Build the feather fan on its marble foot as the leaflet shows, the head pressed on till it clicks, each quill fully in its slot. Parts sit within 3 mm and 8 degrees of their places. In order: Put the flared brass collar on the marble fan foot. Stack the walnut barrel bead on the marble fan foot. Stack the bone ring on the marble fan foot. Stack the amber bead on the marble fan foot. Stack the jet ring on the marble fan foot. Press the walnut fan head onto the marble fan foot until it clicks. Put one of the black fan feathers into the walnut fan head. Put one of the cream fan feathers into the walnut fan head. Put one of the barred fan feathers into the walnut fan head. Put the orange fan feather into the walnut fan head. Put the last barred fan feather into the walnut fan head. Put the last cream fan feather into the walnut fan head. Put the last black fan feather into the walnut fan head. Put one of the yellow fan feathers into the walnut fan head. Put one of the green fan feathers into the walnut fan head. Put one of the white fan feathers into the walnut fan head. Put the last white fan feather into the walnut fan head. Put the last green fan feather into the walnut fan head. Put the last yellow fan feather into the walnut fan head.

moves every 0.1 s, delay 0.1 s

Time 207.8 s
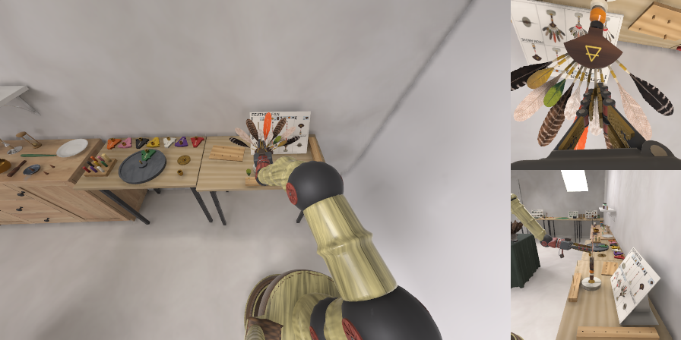C552 R510668430498519598402518495005e531574297

hold
R501499498
hold
hold
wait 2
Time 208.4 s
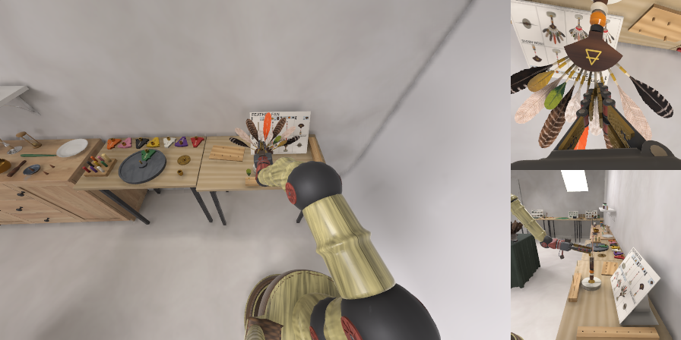C552 R510668430498519598402518495005e531574297

R502504499
R503510498
R503512498
R502508499
R501502499
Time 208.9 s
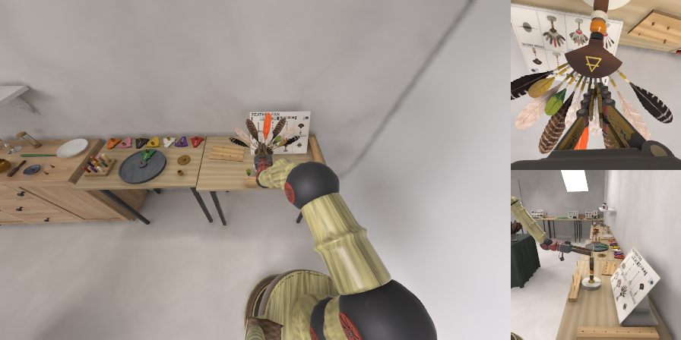C552 R511673430498519598402519495005e531577299

R501500498500500501510
R501499498500500501505
R501498498500500500500
hold
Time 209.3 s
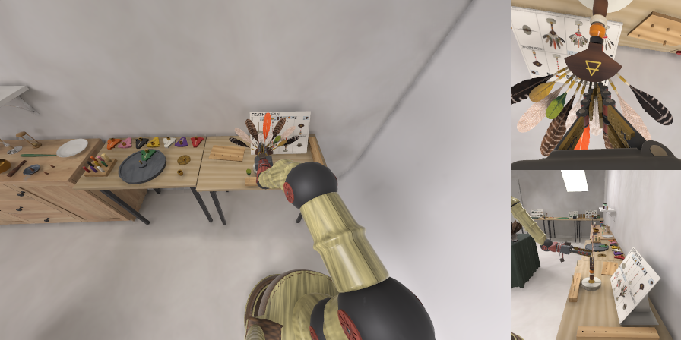C552 R511674430498519598402518495006e531577300

hold
R501498499
hold
hold
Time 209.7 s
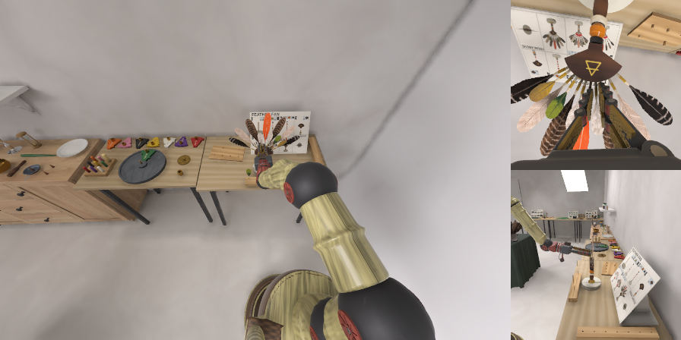C552 R511674430498519598402518495011e531577299

R501498492500500500505
R501500484
R499504478500500501500
R498510476
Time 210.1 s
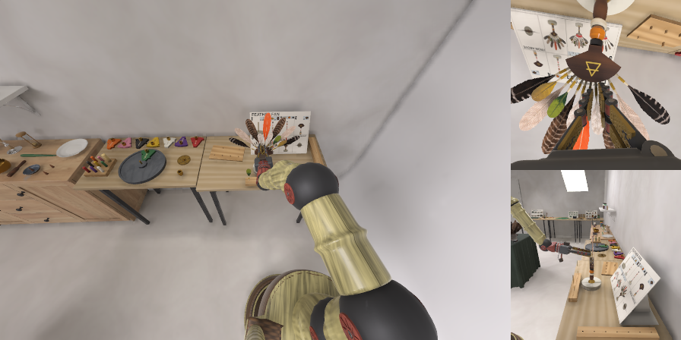C552 R511674426498520598402518495011e531576297

R495519471501501502500
R492527465501501503500
R489531462501500503500
R489532461501500503500
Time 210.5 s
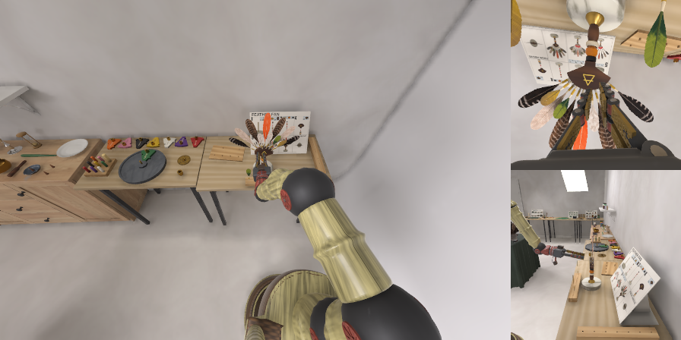C552 R508684414498519598401515496016e527580296

R488534463501501503500
R485535467500501503500
R482537476500500504500
R480538486501500504500
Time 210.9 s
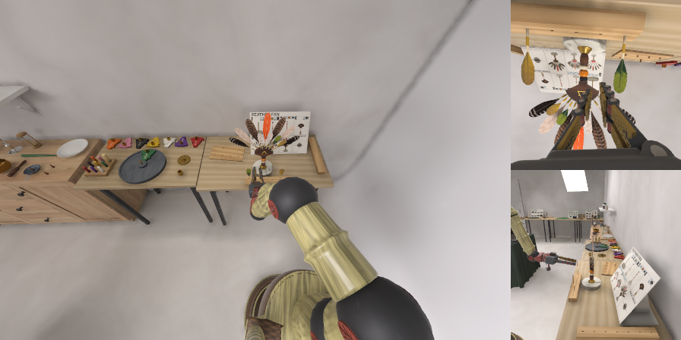C552 R502699399499519598401510497016e519590297

R479538492501500503500
R479535495500500502500
R484526497500500502500
R490516498
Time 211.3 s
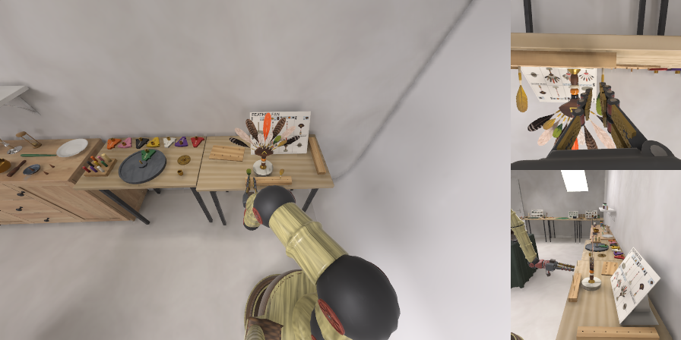C552 R493715396498518598400506497016e511604300

R496506498
hold
hold
hold
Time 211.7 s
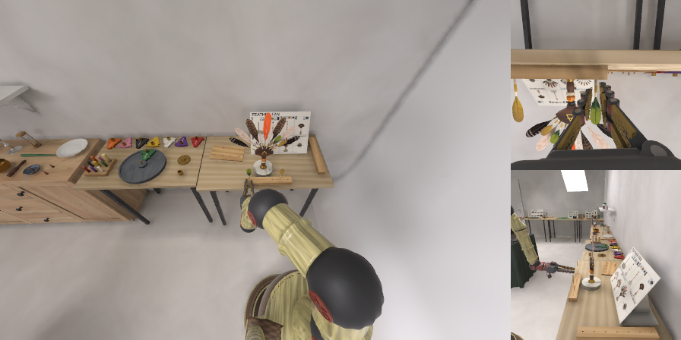C552 R491718396498517598400506497016e510606300

hold
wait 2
R501498505500500501500
R500498511
R500498513
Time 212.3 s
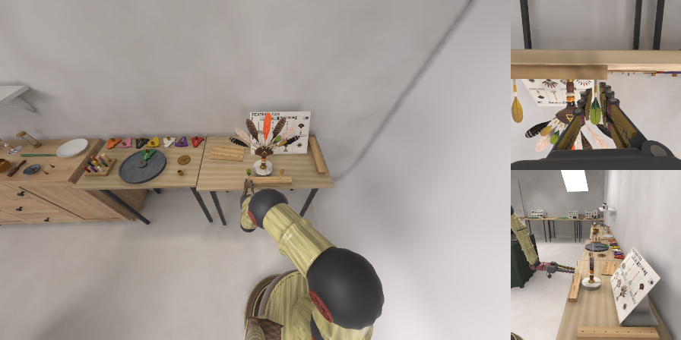C552 R491718398498518598400505497016e510606302

R501499511
R500498510
R500498508
hold
